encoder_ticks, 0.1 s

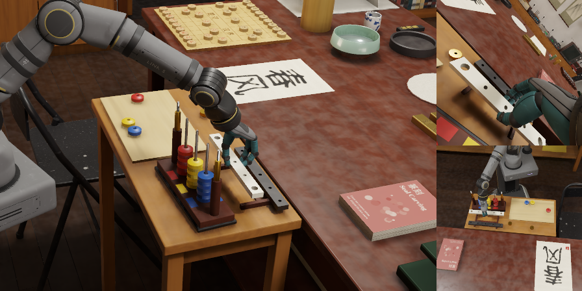R joints 26 37 -19 85 34 36 -41, 500 -309 71, -13 5 -99, 93 -35 -14, 22, tips 13 22 104, 20 56 106, 5 57 105. Torso joints 461. Base. Camera -472 -1236 944, 60 60 -53, 74 -67 6
2339,2464,1837,3010,2434,2461,1587,22,13,22,104,20,56,106,5,57,105,461,0,0,2048

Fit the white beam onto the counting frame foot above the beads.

2324,2369,1808,3027,2388,2541,1607,8,14,31,102,19,51,104,5,53,103,461,0,0,2048
